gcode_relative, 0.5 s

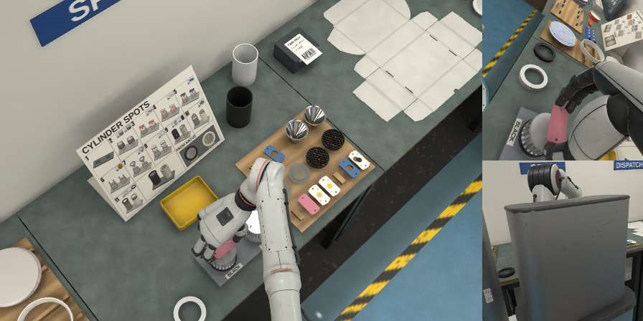R 448 -223 125, -1 2 -100, 28 96 2, 66, tips 22 22 177, 34 109 178, 9 109 178, -15 61 79, -31 60 72. Base. Camera 156 124 1566, 27 -36 -89, -75 -66 4

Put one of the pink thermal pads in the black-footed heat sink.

G91 G1 X-0.1 Y-0.2 Z-15.6 A0.0 B0.0 C0.0 S51.1
